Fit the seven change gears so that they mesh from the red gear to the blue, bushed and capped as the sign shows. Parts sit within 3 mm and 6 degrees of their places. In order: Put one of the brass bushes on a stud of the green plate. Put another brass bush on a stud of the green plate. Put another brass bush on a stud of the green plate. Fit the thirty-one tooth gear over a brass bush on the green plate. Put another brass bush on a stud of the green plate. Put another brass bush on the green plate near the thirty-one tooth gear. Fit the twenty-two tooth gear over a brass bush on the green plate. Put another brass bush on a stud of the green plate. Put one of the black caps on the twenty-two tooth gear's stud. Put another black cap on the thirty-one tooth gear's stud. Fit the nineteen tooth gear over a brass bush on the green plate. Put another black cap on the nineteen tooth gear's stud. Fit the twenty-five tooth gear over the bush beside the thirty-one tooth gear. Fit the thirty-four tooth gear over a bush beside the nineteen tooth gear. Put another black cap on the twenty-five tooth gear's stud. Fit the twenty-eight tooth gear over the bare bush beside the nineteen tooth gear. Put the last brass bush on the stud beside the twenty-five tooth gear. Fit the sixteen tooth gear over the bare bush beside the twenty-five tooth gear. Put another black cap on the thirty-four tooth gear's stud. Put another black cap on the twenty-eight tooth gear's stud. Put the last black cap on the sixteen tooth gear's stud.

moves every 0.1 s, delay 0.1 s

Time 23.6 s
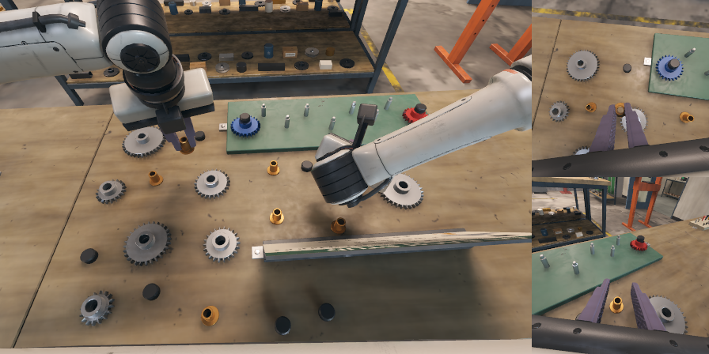C554 R557606343549554568581500441042e584525296 L459596336489594533594499534017e396532288

hold
hold
R499502499498497501500 L509500506500503500500
R499504499495494502500 L519500513500506501500
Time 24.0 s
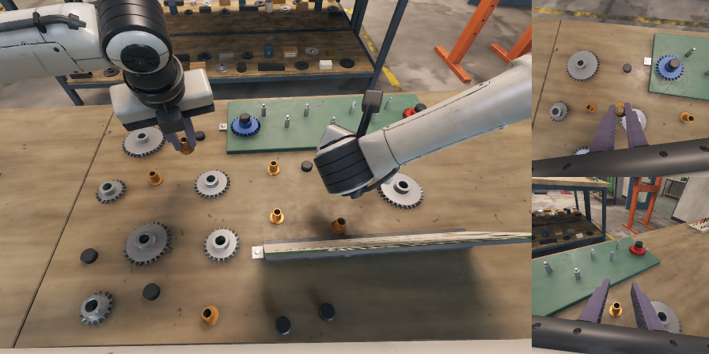C554 R557603343549555568581500442042e586522294 L459596336489594533594499533017e397532288

R499506499492491504500 L532500522500510501500
R498508498490488505500 L541501528500514500500
R498508498489487506500 L545501531500516500500
R497509498489487506500e534502481 L546501532501516500500
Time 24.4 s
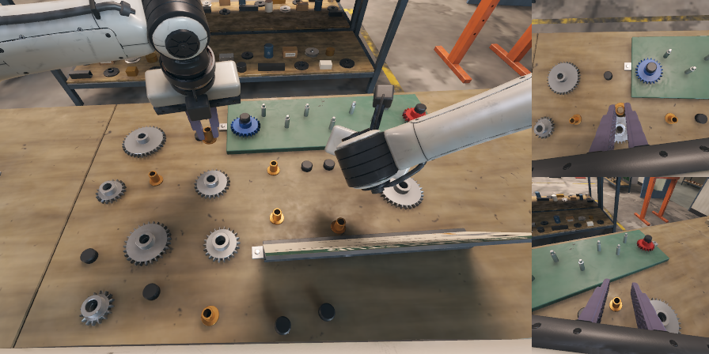C554 R556606342534566567589499455042e596519289 L474596346494594533599501516017e412533295

R498509498489487505500e531505481 L546501532501515499500
R498509498488486504500e526506482 L546501531501516499500
R497508498488486503500e524507483 L545500531501516499500
R498508498488487503500 L545501531501515500500
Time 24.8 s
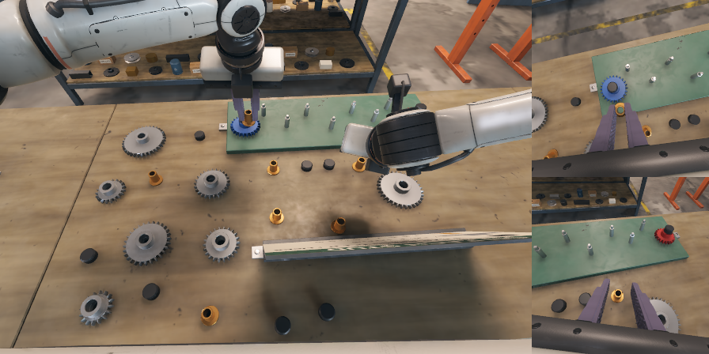C554 R555610342516579559597499475042e608522281 L495596360502594533600500492017e431534300

R499507499491490502500 L542504529501514500500
R499504499494493501500 L536508525502512499500
L522513516502508499500
R500501500499499500500 L509516508
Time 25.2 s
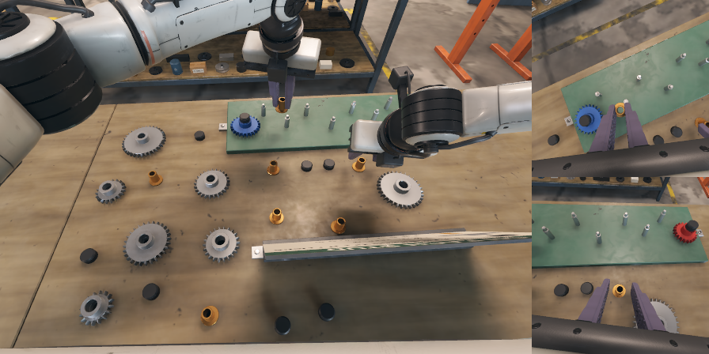C554 R554612341506586550599500488042e611522278 L512599371509594532596500473017e451537299

L502511503
R500500500 L500504501500501500500
hold
hold
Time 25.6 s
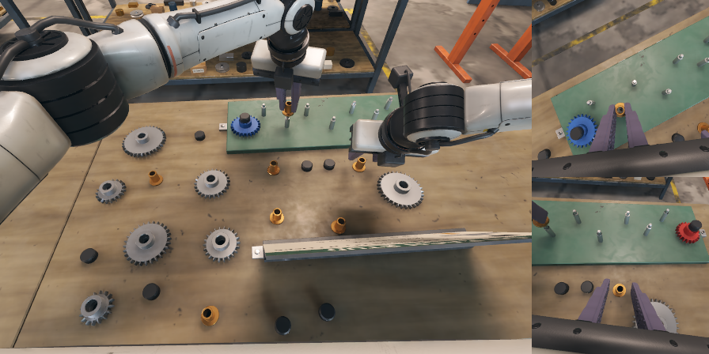C554 R554612341506586550599499489042e611522278 L513603372510594533596500471017e452539299

R500503500 L500505499
R500507500500500501500 L500511499
R501509500 L500514500
R501508500 L500515500
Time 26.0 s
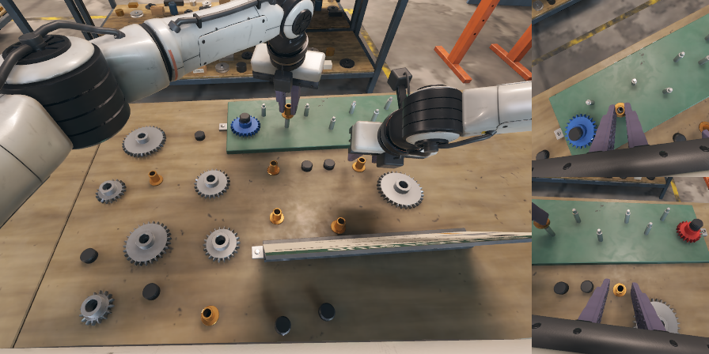C554 R554614341506587550599500488042e611523278 L513606372510594533596500471017e452541298

R500506500 L501515500500500499500
R499505500 L500514500
R500505500 L500512500
R500504500 L500510500
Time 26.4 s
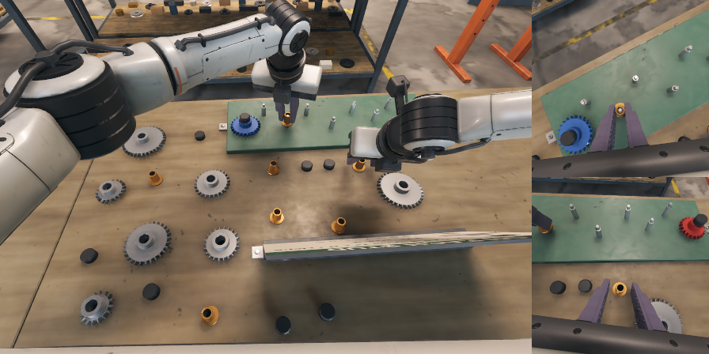C554 R554617341506587550599500488042e611525279 L513613372510594533596500471017e452544298

R500502500
R500501500 L500501500
R500500500500500500460 L500501500500500500513
R500500500500500500460
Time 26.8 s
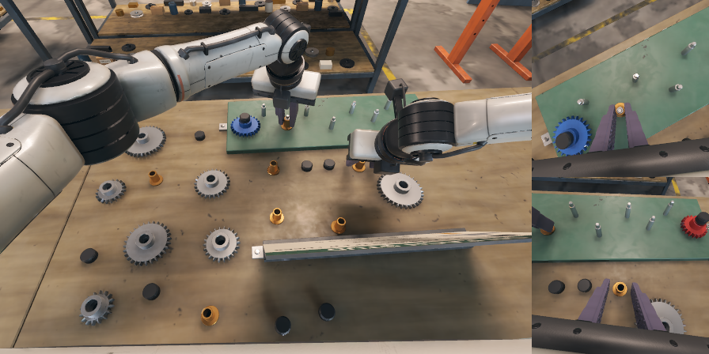C554 R554618341506586550599500489042e611525279 L513614372510594533596500471017e452545298

R500500500500500500460
hold
hold
R500500500500500500476
hold
